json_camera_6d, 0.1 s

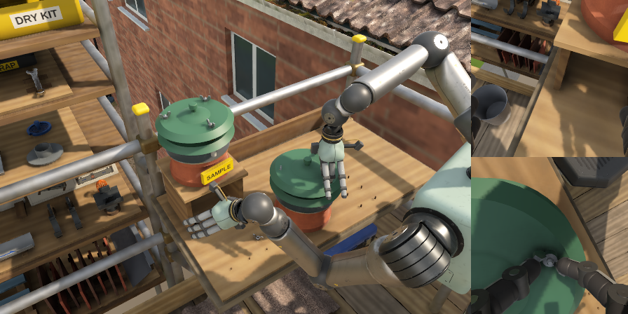R 286 60 1175, 4 78 62, 10 61 -78, 14, tips 0 -17 145, 23 102 129, 0 15 146, -23 101 131. L -75 166 1085, -55 18 82, 67 -49 56, 126, tips 0 76 145, 23 -74 146, 0 -74 147, -23 -74 146. Base. Camera 1052, -4 -77 -63
{"right": {"position": [0.286, 0.060, 1.175], "rotation": [0.995, -0.089, 0.052, 0.096, 0.613, -0.784], "gripper": 0.014, "thumb": [0.000, -0.017, 0.145], "index": [0.023, 0.102, 0.129], "middle": [0.000, 0.015, 0.146], "ring": [-0.023, 0.101, 0.131]}, "left": {"position": [-0.075, 0.166, 1.085], "rotation": [-0.501, -0.853, -0.148, 0.669, -0.490, 0.559], "gripper": 0.126, "thumb": [0.000, 0.076, 0.145], "index": [0.023, -0.074, 0.146], "middle": [0.000, -0.074, 0.147], "ring": [-0.023, -0.074, 0.146]}, "base": [0.000, 0.000, 0.000]}

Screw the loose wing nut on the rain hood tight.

{"right": {"position": [0.285, 0.041, 1.159], "rotation": [0.972, -0.171, 0.162, 0.233, 0.598, -0.767], "gripper": 0.015, "thumb": [0.000, -0.019, 0.144], "index": [0.023, 0.102, 0.129], "middle": [0.000, 0.015, 0.145], "ring": [-0.023, 0.103, 0.129]}, "left": {"position": [-0.075, 0.166, 1.085], "rotation": [-0.500, -0.853, -0.147, 0.669, -0.489, 0.560], "gripper": 0.126, "thumb": [0.000, 0.075, 0.145], "index": [0.023, -0.074, 0.147], "middle": [0.000, -0.075, 0.146], "ring": [-0.023, -0.074, 0.147]}, "base": [0.000, 0.000, 0.000]}
